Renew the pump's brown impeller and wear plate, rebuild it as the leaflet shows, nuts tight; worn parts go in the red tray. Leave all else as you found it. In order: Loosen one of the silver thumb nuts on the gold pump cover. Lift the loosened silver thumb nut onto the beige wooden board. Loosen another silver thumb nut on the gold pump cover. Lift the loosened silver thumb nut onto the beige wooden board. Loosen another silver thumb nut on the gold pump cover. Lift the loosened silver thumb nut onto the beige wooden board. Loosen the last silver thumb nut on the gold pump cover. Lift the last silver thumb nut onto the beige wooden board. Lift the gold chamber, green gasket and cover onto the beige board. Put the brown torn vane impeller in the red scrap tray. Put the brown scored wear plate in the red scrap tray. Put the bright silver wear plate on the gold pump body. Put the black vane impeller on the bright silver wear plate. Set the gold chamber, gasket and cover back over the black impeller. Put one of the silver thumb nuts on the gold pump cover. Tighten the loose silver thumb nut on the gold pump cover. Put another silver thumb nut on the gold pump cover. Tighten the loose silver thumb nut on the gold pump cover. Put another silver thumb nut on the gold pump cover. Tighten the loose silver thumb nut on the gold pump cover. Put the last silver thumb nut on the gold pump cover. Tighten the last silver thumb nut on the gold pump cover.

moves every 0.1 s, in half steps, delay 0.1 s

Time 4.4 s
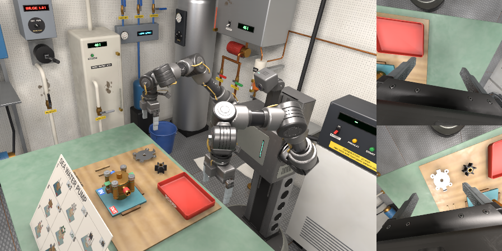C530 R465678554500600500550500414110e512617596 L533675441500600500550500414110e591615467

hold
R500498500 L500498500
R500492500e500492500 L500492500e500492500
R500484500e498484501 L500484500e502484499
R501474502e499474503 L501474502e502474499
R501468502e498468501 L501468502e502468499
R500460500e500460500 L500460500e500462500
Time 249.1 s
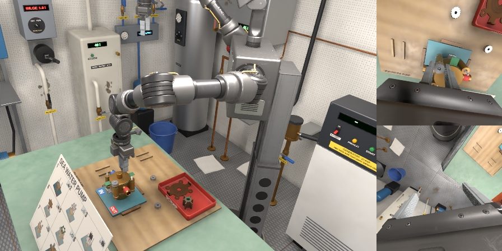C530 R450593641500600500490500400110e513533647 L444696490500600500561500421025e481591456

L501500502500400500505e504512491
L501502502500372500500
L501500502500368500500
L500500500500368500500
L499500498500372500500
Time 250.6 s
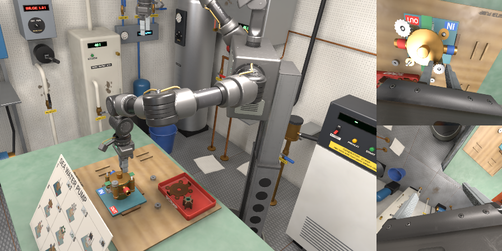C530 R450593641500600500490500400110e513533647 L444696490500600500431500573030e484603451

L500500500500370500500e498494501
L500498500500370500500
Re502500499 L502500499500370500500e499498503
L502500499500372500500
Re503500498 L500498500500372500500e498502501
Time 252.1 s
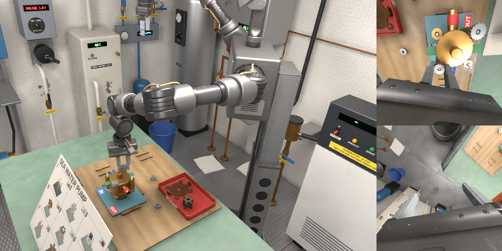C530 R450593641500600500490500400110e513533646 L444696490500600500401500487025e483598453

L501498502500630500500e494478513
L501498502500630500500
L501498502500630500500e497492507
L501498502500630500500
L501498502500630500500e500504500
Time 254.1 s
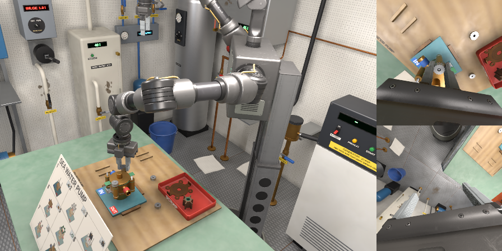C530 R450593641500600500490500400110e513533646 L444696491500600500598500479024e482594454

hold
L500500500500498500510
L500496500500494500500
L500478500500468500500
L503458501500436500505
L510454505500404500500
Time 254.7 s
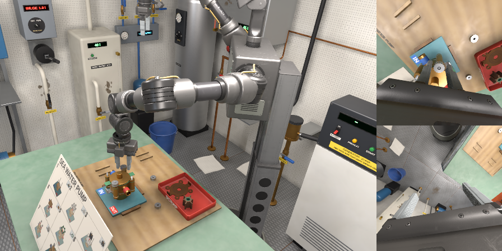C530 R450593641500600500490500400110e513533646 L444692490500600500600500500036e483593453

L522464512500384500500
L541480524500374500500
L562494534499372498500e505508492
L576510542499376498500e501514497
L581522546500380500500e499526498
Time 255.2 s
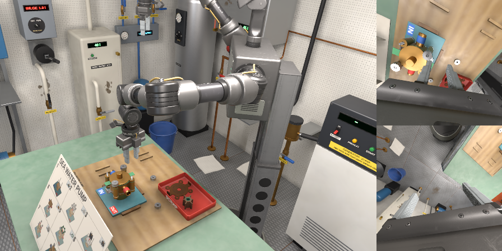C530 R450593641500600500490500400110e513533646 L456688497500600500550500586036e485594450

L583542545500378500500e493540504
L576558542500372500500e487550517
L558572532502370499500e487558517
L539578520502372499500e492564514
L518570510502386499500e498558508
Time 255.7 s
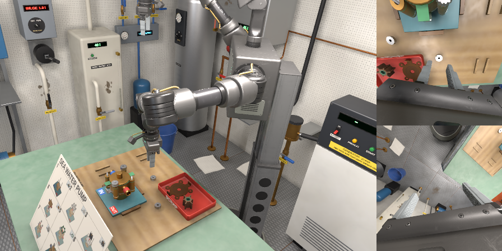C530 R450593641500600500490500400110e513533646 L472702506500600500447500585036e483607453

L508560505500404500500e500552507
L503542501500440500500e500532504
L500522500500476500500
L500510500
hold
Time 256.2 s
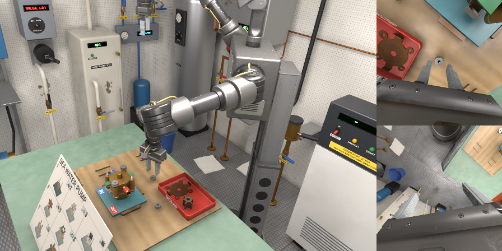C530 R450593641500600500490500400110e513533646 L473712506500600500415500552036e483614454

L501502502
hold
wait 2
L502508499
L502518499
L502524499
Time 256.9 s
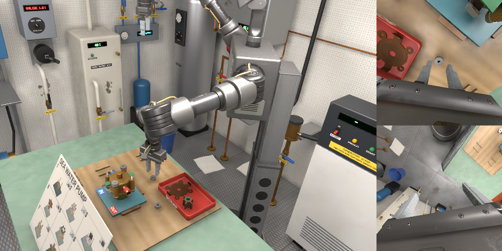C530 R450593641500600500490500400110e513533646 L473713506500600500415500553036e483615454

L500526500
L500530500
L500532500
L500526500
L500518500500500500464
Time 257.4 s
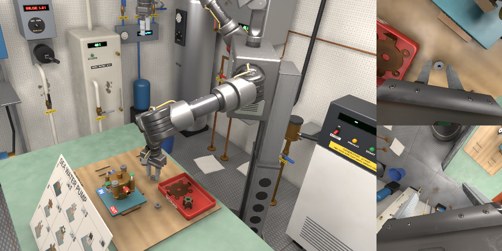C530 R450593641500600500490500400110e513533646 L473721506500600500415500553036e483620455

hold
hold
hold
L500496500501496502500
L500482500501476502500
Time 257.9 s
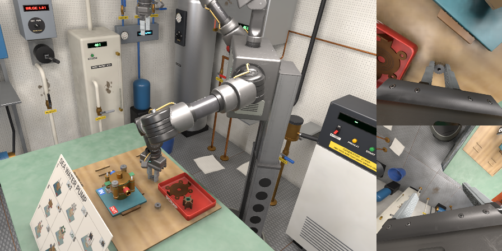C530 R450593641500600500490500400110e513533646 L473722506500600500415500553025e483621455

L500466500500454500500
L500448500500430500500
L500436500500412500500e499462491
L492428495499404498500
L483422487499402498500e500440488
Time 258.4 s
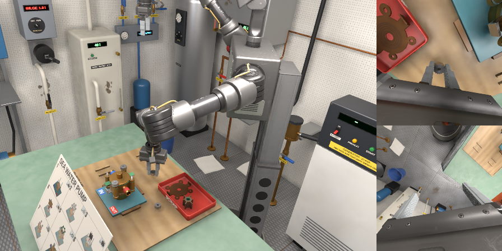C530 R450593641500600500490500400110e513533646 L473711506499600500400499502025e483614452

L463422476499404498500e503436486
L445422466500402500500e508424483
L429430455500402500500e510434486
L419440449500404500500e510452489
L415456447500404500500e505460497
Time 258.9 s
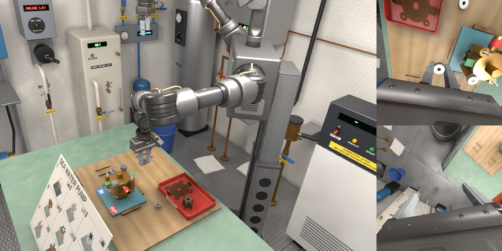C530 R450593641500600500490500400110e513533646 L461693498500600500432500427025e485598449

L413468448500404500500e499468506
L415482447500406500500e493488511
L416492449500404500500e490504514
L423502452498402501500e486514518
L431508458498406501500e483518522
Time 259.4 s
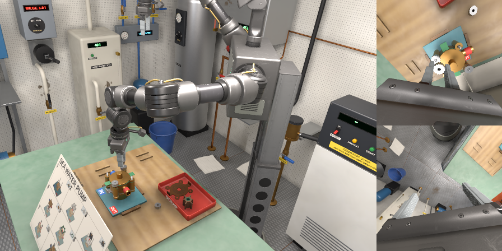C530 R450593641500600500490500400110e513532647 L439687485501600500510500400025e484596452

L453512470498420501500e487520517
L471512480498436501500e491520513
L487512491498460501500e495514503
L496510498
L500508500
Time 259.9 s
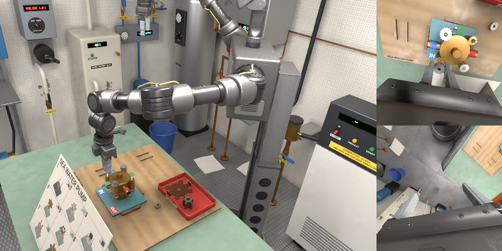C530 R450593641500600500490500400110e513532647 L430690479500600500561500421025e481600455

hold
L500502500
hold
hold
hold
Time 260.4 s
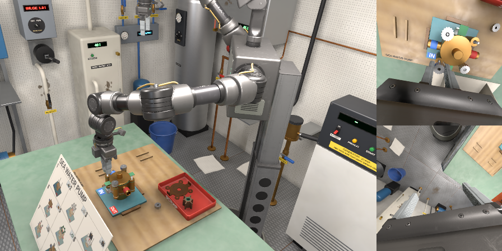C530 R450593641500600500490500400110e513532647 L430691479500600500561500421025e481600455

L503502501
L502504503501500502500
L501508502
L501510502
L500514500
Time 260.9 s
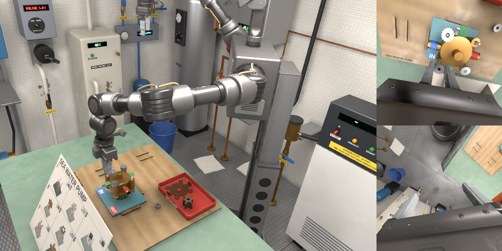C530 R450593641500600500490500400110e513532647 L430692480500600500561500421025e481601454

L500516500
L500514500
L501508502500508500500
L502504499500548500500
L500502500500592500500e497484507
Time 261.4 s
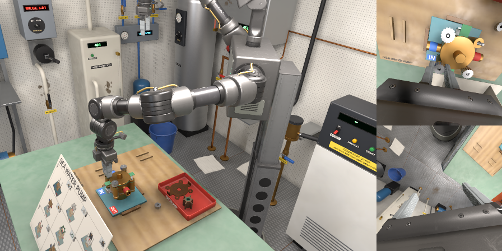C530 R450593641500600500490500400110e513532647 L430695480500600500551501414025e481602455

L500502500500618500500
L500502500500622500500
L500502500500624500500e496476509
Re500500500 L500502500500624500500
L501502502500624500500e498490504
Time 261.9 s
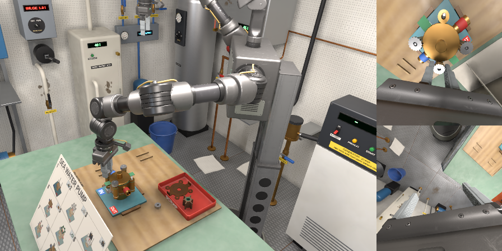C530 R450593641500600500490500400110e513533646 L430695480500600501451500413025e480597457

L501502502500624500500e501504497
L501502502500624500500
L501502502500624500500e498502504
L501500502500626500500e498504504
L501500502500624500500
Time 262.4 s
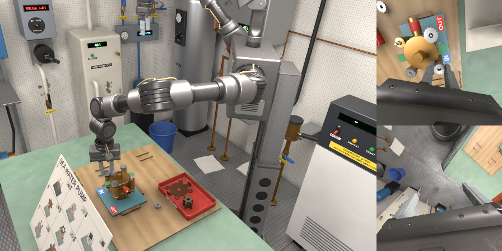C530 R450592641500600500490500400110e513532647 L430695479500600500400500502025e480597457

L501500502500624500500e500504500
L503502501500622500500
L503502501500624500500e500504500
L504502502500626500500e500500500
L503500501500624500500e500504500
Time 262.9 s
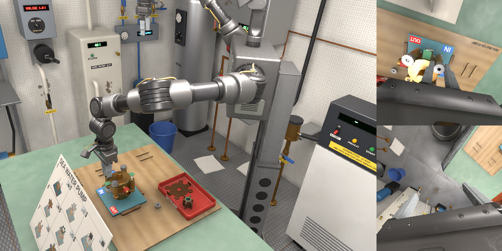C530 R450593641500600500490500400110e513533647 L430695480500600500455500589025e480596458

L503500501500622500500e502506496
L503500501500622500500
L503500501500624500500e500500500
L503500501500624500500
L503500501500624500500e503502493
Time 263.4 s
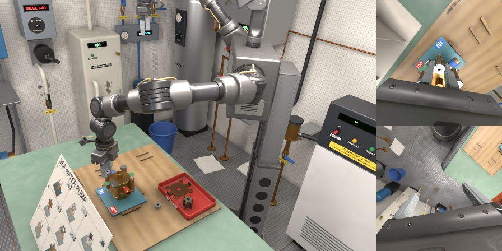C530 R450593641500600500490500400110e513533647 L430695480500600500556500583025e480596458

L503500501500624500500e503508493
L503500501500624500500
L502500499500624500500e500502500
L502500499500624500500
L502500499500624500500
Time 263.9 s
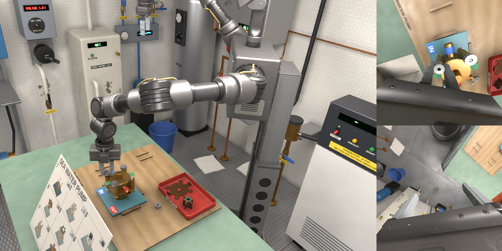C530 R450593641500600500490500400110e513533646 L430695480500600500600500490025e480597457

L502500499500616500500
L502500499500576500500
L502500499500532500500
hold
hold
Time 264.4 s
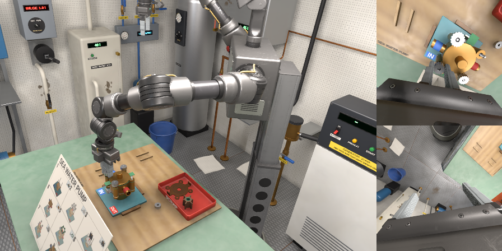C530 R450593641500600500490500400110e513533646 L430695480500600500579500439025e480594458

L502500499500450500510
L502500499500400500505
L502500499500372500500
L502500499500368500500
L500500500500368500500
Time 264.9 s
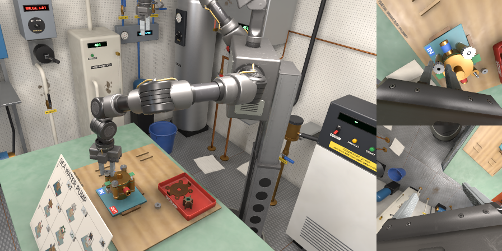C530 R450593641500600500490500400110e513533646 L431695480500600500599500511030e480598456

L500500500500370500500
L499500503500372500500
L500500500500372500500
L500500500500370500500e499508498
L502500499500370500500
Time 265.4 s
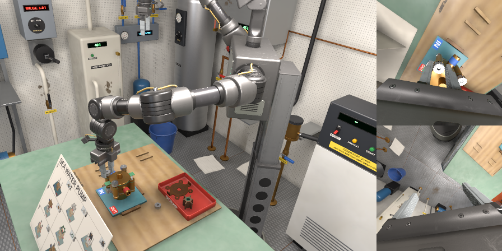C530 R450593641500600500490500400110e513533646 L431695480500600500533500594030e481604455

L501498502500370500500e498494501
L503500501500370500500
L498498501500372500500e498496501
L500502500500372500500e498498501
L498500501500370500500e497494502
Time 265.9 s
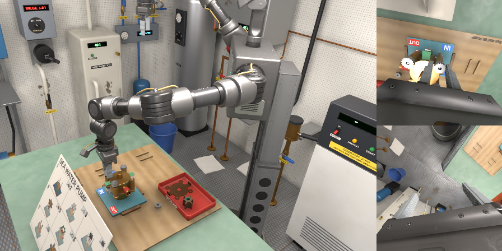C530 R450593641500600500490500400110e513533646 L430695480500600500429500571030e481603455

L503500501500370500500e499498498
L502500499500370500500e501502497
L502500499500370500500e501502497
L500500500500372500500e497502499
L500498500500370500500e501494502
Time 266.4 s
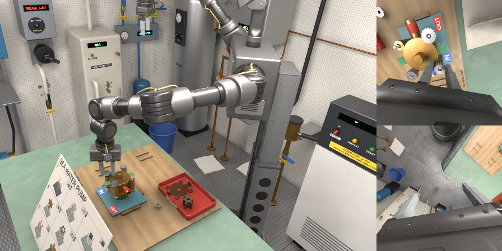C530 R450593641500600500490500400110e513533647 L430695480500600500406500467030e481603455

L500500500502370499500
L501500502502370499500e502502499
L500500500500370500500
L498498501500386500470e498494501
L500500500500470500500
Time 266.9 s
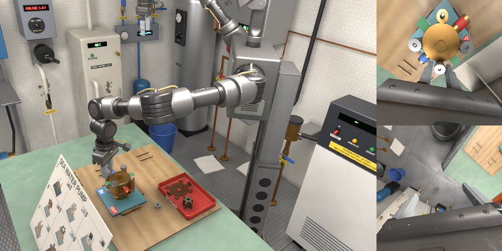C530 R450593641500600500490500400110e513533646 L430695480500600500486500401030e481604455

L500498500500562500500e496474509
L503500501500618500500
L500498500500628500500
L501500502500628500500
L501500502500630500500
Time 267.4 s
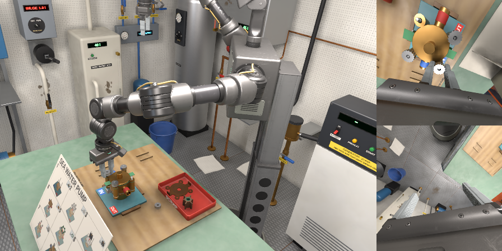C530 R450593641500600500490500400110e513533646 L430695480500600500418500443025e480599456

L501500502500632500500
L501500502500630500500e497496507
L503500501500630500500e500504500
L504500502500630500500
L504500502500630500500e500502500
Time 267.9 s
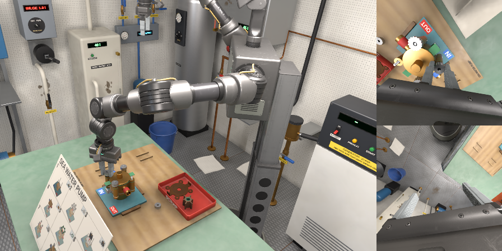C530 R450593641500600500490500400110e513533646 L430695480500600500413500550025e480597457

L504500502500630500500e500504500
L504500502500630500500e500506500
L504500502500628500500e500502500
L503500501500628500500
L503500501500630500500e500502500
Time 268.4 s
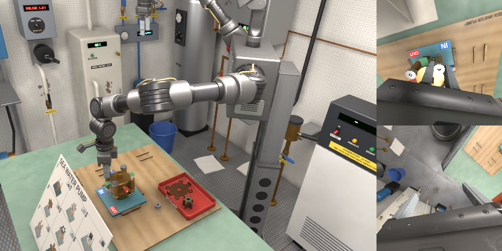C530 R450593641500600500490500400110e513533646 L430695480500600500507500600025e480596458

L503500501500632500500
L503500501500630500500e503504493
L503500501500630500500e503506493
L503500501500630500500
L503500501500630500500e500500500
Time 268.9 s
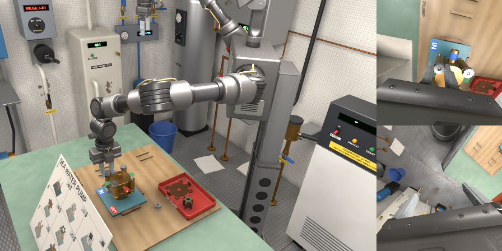C530 R450593641500600500490500400110e513533646 L430695480500600500593500536025e480597457

L503500501500630500500
L503500501500630500500
L503500501500620500500
L502500499500578500500
L502500499500534500500
